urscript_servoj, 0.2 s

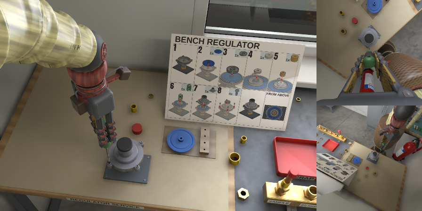R joints 2 -12 32 119 0 42 -136, 405 -11 259, 0 0 -100, -72 -70 0, 30. Torso joints 253. Camera -37 -179 950, 61 4 -79, 7 -100 1
servoj([0.0343, -0.2164, 0.5564, 2.0729, 0.0058, 0.7255, -2.3804])
rq_move(196)
set_torso([0.253])

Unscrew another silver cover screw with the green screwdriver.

servoj([0.0328, -0.2258, 0.5542, 2.0783, 0.0019, 0.7236, -2.3199])
rq_move(214)
